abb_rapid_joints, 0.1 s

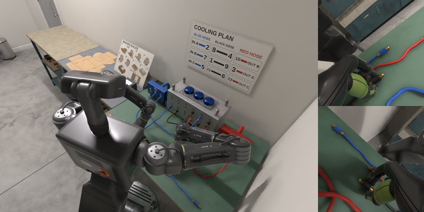R joints 92 61 -122 127 -76 79 70, 217 -261 15, 4 -8 -100, -99 16 -5, 18, tips 15 30 124, 24 64 126, 6 62 125, -10 40 66, -22 39 59. L joints 93 7 -118 97 -61 82 58, 308 48 16, 8 5 -100, 92 -39 5, 16, tips 15 -31 125, 24 -63 127, 7 -61 125, -10 -40 66, -21 -40 59. Torso joints 448. Base. Camera -246 -342 922, 66 28 -70, 41 -91 2
T_ROB_R: MoveAbsJ [92.0,61.1,-122.4,127.5,-75.6,78.6,70.5], vmax, fine, tool0;
T_ROB_R: g_MoveTo 17.6;
T_ROB_R: Set_thumb [15.3,30.4,124.4];
T_ROB_R: Set_index [24.2,63.5,125.8];
T_ROB_R: Set_middle [6.2,62.5,124.8];
T_ROB_R: Set_ring [-9.8,40.2,65.8];
T_ROB_R: Set_little [-21.6,39.3,59.3];
T_ROB_L: MoveAbsJ [92.7,7.4,-118.2,96.5,-61.1,82.2,57.9], vmax, fine, tool0;
T_ROB_L: g_MoveTo 16.4;
T_ROB_L: Set_thumb [15.1,-30.5,124.9];
T_ROB_L: Set_index [24.0,-62.6,126.6];
T_ROB_L: Set_middle [6.5,-61.2,125.3];
T_ROB_L: Set_ring [-9.8,-40.0,66.1];
T_ROB_L: Set_little [-21.0,-39.6,58.9];
Set_torso [448.0];
Set_base [0.0,0.0,0.0];

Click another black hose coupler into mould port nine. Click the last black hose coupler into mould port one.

T_ROB_R: MoveAbsJ [91.8,61.1,-122.5,127.1,-76.2,78.3,70.4], vmax, fine, tool0;
T_ROB_R: g_MoveTo 16.0;
T_ROB_R: Set_thumb [15.4,30.2,124.3];
T_ROB_R: Set_index [24.1,62.8,125.7];
T_ROB_R: Set_middle [6.2,58.4,125.3];
T_ROB_R: Set_ring [-9.8,40.2,65.6];
T_ROB_R: Set_little [-21.5,39.3,59.3];
T_ROB_L: MoveAbsJ [92.5,7.2,-118.5,96.1,-61.8,81.7,57.8], vmax, fine, tool0;
T_ROB_L: g_MoveTo 14.8;
T_ROB_L: Set_thumb [14.6,-29.1,123.8];
T_ROB_L: Set_index [23.7,-61.2,125.2];
T_ROB_L: Set_middle [6.5,-56.1,125.2];
T_ROB_L: Set_little [-21.4,-39.6,58.6];
Set_base [0.1,-0.1,0.0];
